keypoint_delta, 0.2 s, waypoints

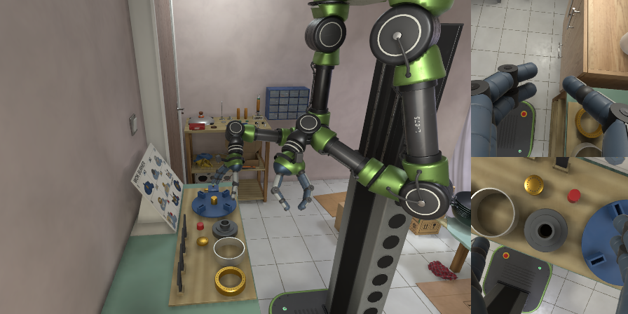R -45 570 977, -35 91 -21, -52 0 85, 126, tips 0 -73 146, 12 72 147, -12 72 147. L 164 430 649, 7 75 -66, -99 0 -11, 26, tips 0 22 145, 12 -21 146, -12 -21 146. Base. Camera 784, 0 40 91, 100 0 0

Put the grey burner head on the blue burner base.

R500500501500500500500500500t500500500i500500500m500500500 L500500501495499500504500501t500500500i500500500m500500500 B500520495
